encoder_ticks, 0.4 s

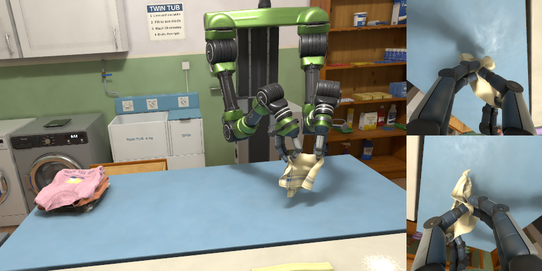R joints -15 15 118 13 -93 170, 539 -62 1043, 0 5 -100, -85 -53 -3, 0, tips 0 -16 143, 12 -3 145, -12 -2 143. L joints -17 16 117 11 -93 172, 539 54 1042, 0 -5 -100, 87 -50 2, 0, tips 0 14 143, 12 2 145, -12 1 144. Torso joints 668. Base. Camera 1482 -430 1458, -95 7 -31, 9 99 -6
1873,2224,3386,2195,989,3981,0,0,-16,143,12,-3,145,-12,-2,143,1857,2225,3384,2171,995,4006,0,0,14,143,12,2,145,-12,1,144,668,0,0,2048

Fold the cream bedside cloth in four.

1886,2266,3312,2203,1018,3964,0,0,5,132,12,-20,135,-12,-16,135,1873,2265,3312,2185,1027,3981,0,0,-8,132,12,20,134,-12,16,135,668,0,0,2048
